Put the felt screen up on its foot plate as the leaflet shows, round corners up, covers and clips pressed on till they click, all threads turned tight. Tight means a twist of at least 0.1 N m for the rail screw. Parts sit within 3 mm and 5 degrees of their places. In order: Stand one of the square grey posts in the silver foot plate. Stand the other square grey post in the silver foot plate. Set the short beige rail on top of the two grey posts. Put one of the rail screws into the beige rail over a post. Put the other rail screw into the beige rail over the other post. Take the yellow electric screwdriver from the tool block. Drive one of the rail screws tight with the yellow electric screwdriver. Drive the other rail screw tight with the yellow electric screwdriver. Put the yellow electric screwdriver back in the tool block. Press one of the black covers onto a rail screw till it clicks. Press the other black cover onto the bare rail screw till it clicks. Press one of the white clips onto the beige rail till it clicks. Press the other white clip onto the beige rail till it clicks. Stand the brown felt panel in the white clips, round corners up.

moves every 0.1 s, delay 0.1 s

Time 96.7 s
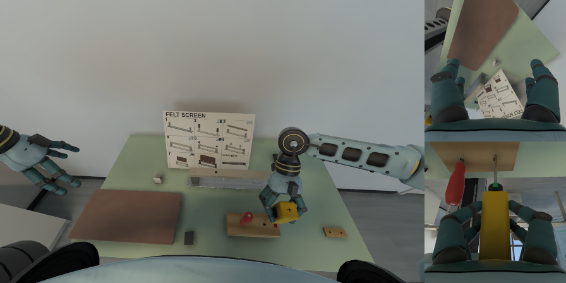C551 R549615275496579439600501494035t518474630i519526630m481527630r481475631e617559271 L397593300515598509447500585111t519566631i519434631m481434631r481566631e376564223

hold
hold
hold
hold
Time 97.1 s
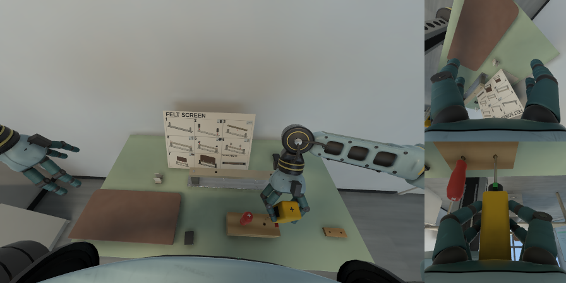C551 R550613275495580440600501493035t518474630i519526630m481527630r481475631e618558270 L397593300515598509447500585111t519566631i519434631m481434631r481566631e376564223

hold
R500501499
R500503499499500499500
R500507499
R500510499
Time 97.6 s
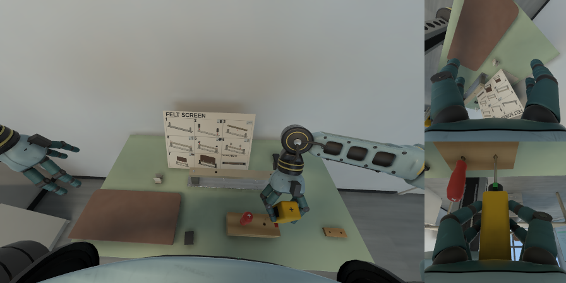C551 R550613275495580440600501493035t518474630i519526630m481527630r481475631e618558271 L397593300515598509447500585111t519566631i519434631m481434631r481566631e376564223

R500515499
R501520499
R501527499
R502536500
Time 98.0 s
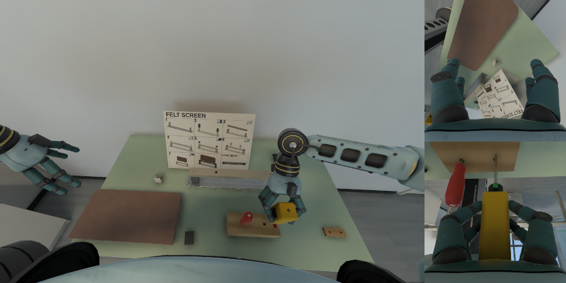C551 R549617276496579439600500493035t518474630i519526630m481527630r481475631e617560272 L397593300515598510447500585111t519566631i519434631m481434631r481566631e377564224

R503501501499500501500
hold
hold
R500502499
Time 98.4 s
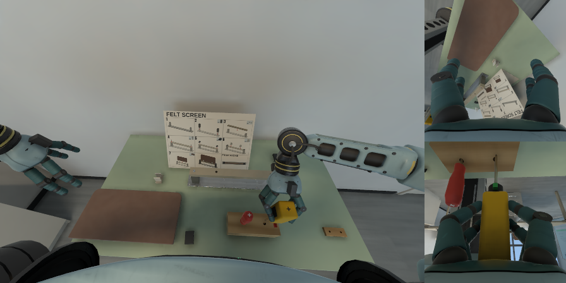C551 R550616276496578438600500493035t518474630i519526630m481526630r481475631e617560272 L397593300515598509447500585111t519566631i519434631m481434631r481566631e376564223

R499502498501500500500
R500501498
R501500499
R501499500
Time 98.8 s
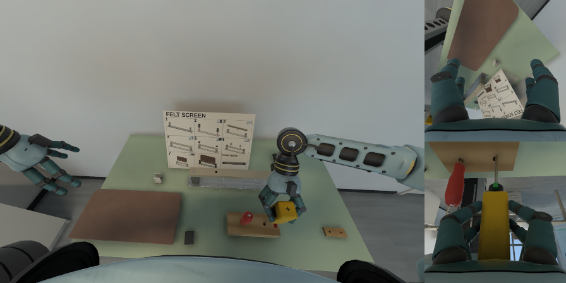C551 R550616276497579438600499493035t518474630i519526630m481526630r481475631e617560272 L397593300515598509447500585111t519566631i519434631m481434631r481566631e376564224

hold
hold
hold
R501497498
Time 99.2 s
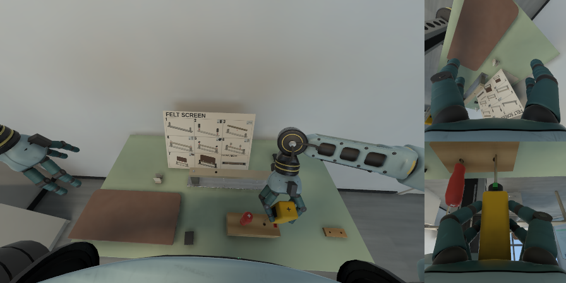C551 R549616276496579438600500493035t518474630i519526630m481526630r481475631e617560271 L397593300515598509447500585111t519566631i519434631m481434631r481566631e376564223

R501495498
R500494498499500501500
R500494498498500502500
R500496498496500502500
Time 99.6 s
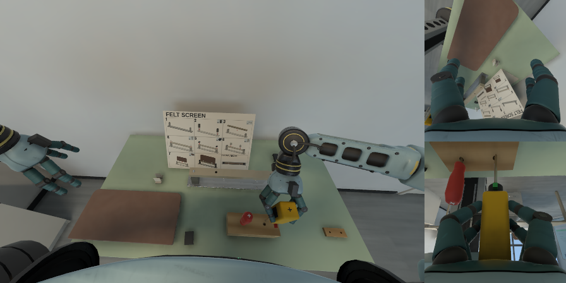C551 R550615275496579438600500493035t518474630i519526630m481527630r481475631e617559271 L397593300515598509447500585111t519566631i519434631m481434631r481566631e376564223

R500498497496500502500
R500500497
R500501498
R500501499
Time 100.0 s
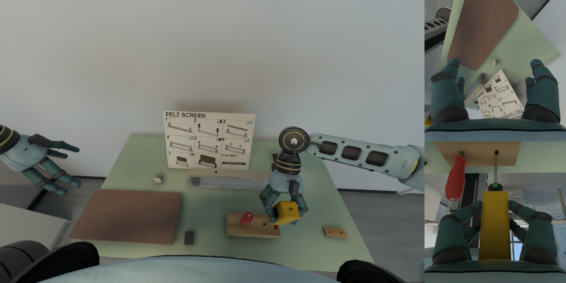C551 R549614274494576435600502493035t518474630i519526630m481527630r481475631e617560271 L397593300515598509447500585111t519566631i519434631m481434631r481566631e376564223

hold
hold
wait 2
R501500499500500499500
R501502500499500498500
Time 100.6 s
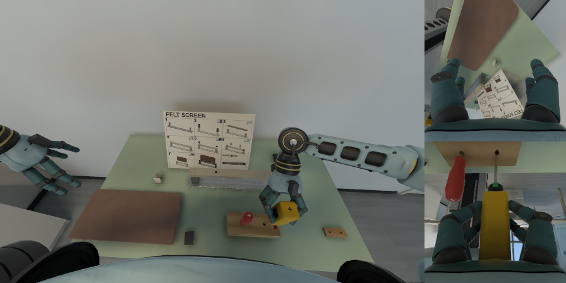C551 R549615274494576435600502493035t518474630i519526630m481527630r481475631e617560271 L397593300515598509447500585111t519566631i519434631m481434631r481566631e376564223

R501504500
R501507500
R501512499
R500519498
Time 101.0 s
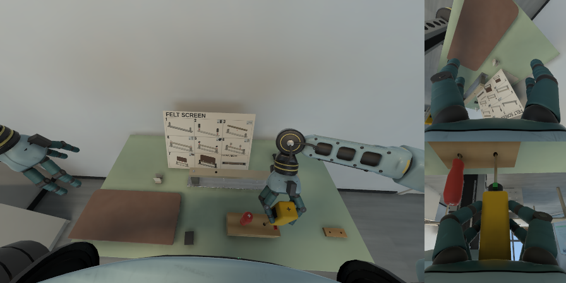C551 R549617275495575434600500493035t518474630i519526630m481527630r481475631e616561272 L397593300515598509447500585111t519566631i519434631m481434631r481566631e376564223

R500524499
R501527499
R501524499501500500500
R501520499
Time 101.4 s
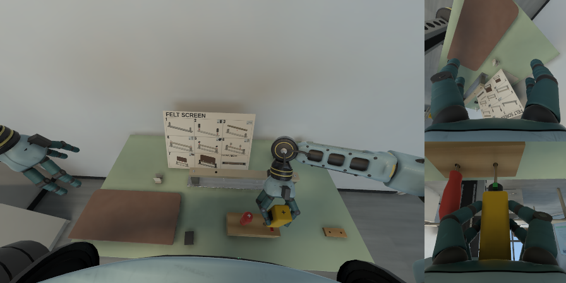C551 R549627275495575434600500493035t518474630i519526630m481527630r481475631e615565273 L397593300515598509447500585111t519566631i519434631m481434631r481566631e376564223

R501514499
R501510499
hold
hold
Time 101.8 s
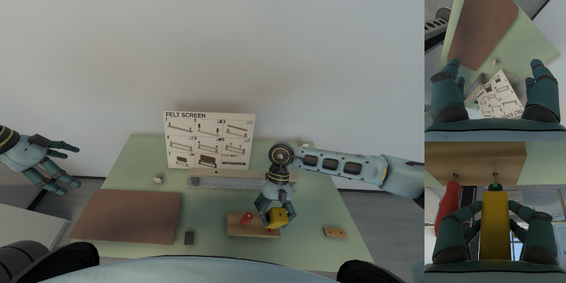C551 R549631275495575434600501493035t518474630i519526630m481527630r481475631e615566273 L397593300515598509447500585111t519566631i519434631m481434631r481566631e376564223

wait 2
R500500499t500512497i500480494m500481494r500519494
Rt499500500i500499500m500499500r500500499
Rt500498500i500502500m500502500r500498500
Rt500496500i500504500m500504500r500496500
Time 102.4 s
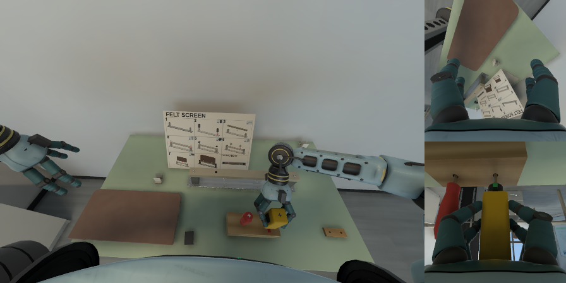C551 R549632274495575434600501493038t518473630i519527631m481528631r481474631e614567273 L397593300515598509447500585111t519566631i519434631m481434631r481566631e376564223

Rt500491500i500509500m500509500r500490500
Rt500490500i500510500m500510500r500489500
Rt500493500i500507500m500506500r500492500
hold
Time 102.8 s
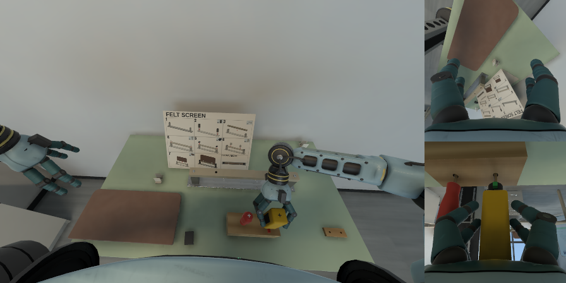C551 R549632275495575434600500493057t518463630i519536631m481537631r481464631e615567273 L397593300515598509447500585111t519566631i519434631m481434631r481566631e376564223

hold
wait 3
R502490508 L512508507499510504500t500488500i500512500m500512500r500488500
R502481516e498489506 L524517515497521507500
R503474522 L536526520495530509500t500489500i500511500m500511500r500489500
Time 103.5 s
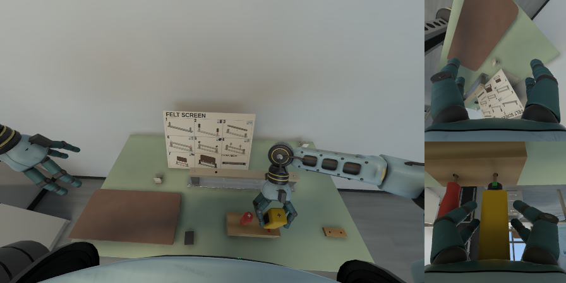C551 R550630276495575434600500493058t518463630i519537631m481537631r481463631e614565274 L399595302513599508453499588105t519560632i519439632m481439632r481561632e375562228

R504473524500501500500 L541531520495534509500t500489499i500510499m500510499r500490499
R510471522501505499500 L546535515495536508500t500489500i500511500m500511500r500489500
R518471518503511499500 L549538508495538506500t500489500i500511500m500511500r500489500
R530474510507519498500 L553540500495538504500t500488500i500512500m500512500r500488500
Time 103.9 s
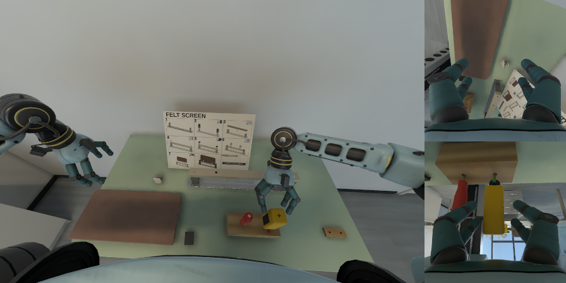C551 R552620284493576435599500490058t518463630i519537631m481537631r481463631e616561273 L413607308503600497493504600078t519546631i519452631m481452631r481548631e374554246

R540478504509527497500 L554542494494538501500t500488500i500511500m500511500r500488500
R546480500510531496500 L555542487494537499500t500489500i500511500m500511500r500489500
R547481499510533495500 L555542481494537498500t500495500i500505500m500505500r500495500
R546481499510533494500e512492459 L554540475493536496500t500497500i500505500m500505500r500495500e522500550
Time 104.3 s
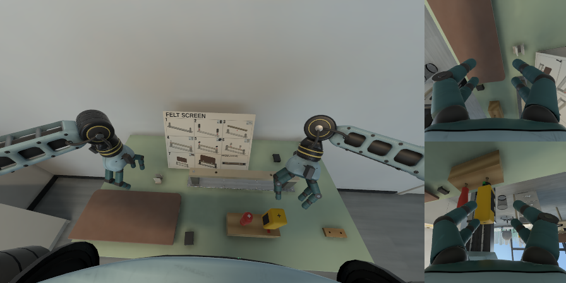C551 R565612287477583450590500457058t518463630i519537631m481537631r481463631e626555252 L432623306497599488539512591053t519533631i519464631m481464631r481536631e378553266

R545482499509533493500e510492439 L552539469493535494500t500498500e525502548
R544482498509533492500 L549536464492533493500t500492498i500511498m500511498r500489498
R543482498508533491500 L547533459492532492500t500497499i500505499m500505499r500495499
R543482498506532490500 L546530454492531490500t500501500i500501500m500501500r500499500
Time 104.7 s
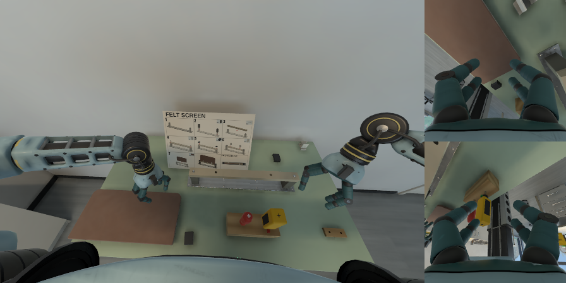C551 R581605288468591473565500424058t518463630i519537631m481537631r481463631e628553230 L451637295495598480574517565042t519528630i519470631m481470631r481530631e388555283

R543482499504532489500 L544527451492530489500
R543482500503532489500 L542524448491529488500
R542482500503532488500 L540521446491528487500
R539484500502529489500 L536520446491526487500e533524520
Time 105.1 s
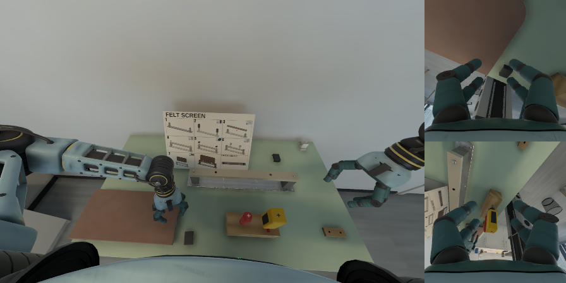C551 R597599289472596491529499404058t518463630i519537631m481537631r481463631e626553217 L467647278498596471595512531045t519531631i519469631m481469631r481530631e400563293

R534485499502526490500 L531520450492523488500
R525489500501519493500 L520522465495515492500
R516493500501513495500 L510522481
R507496500500506497500 L502516493499502498500
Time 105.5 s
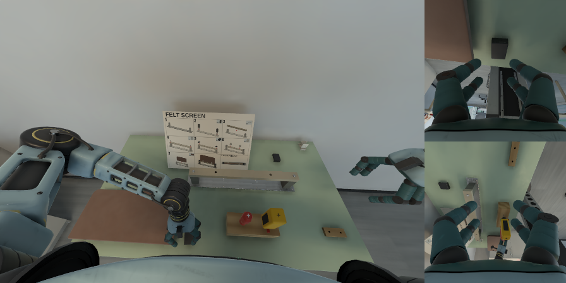C551 R609594289481598500498500400058t518463630i519537631m481537631r481463631e625553213 L477654262500593463600502505045t519531631i519469631m481469631r481531631e409571298

hold
hold
hold
hold
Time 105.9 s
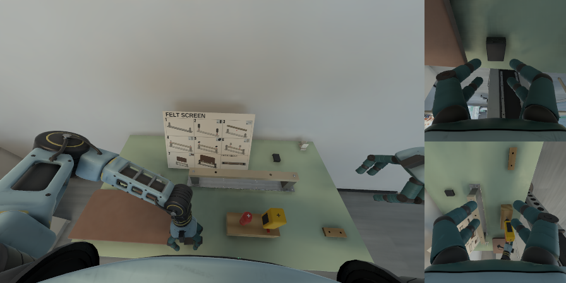C551 R611594289483599501495500400058t518463630i519537631m481537631r481463631e625552213 L477657261501593462600501504045t519531631i519469631m481469631r481531631e410572298

hold
hold
R497499499 L498500500
hold
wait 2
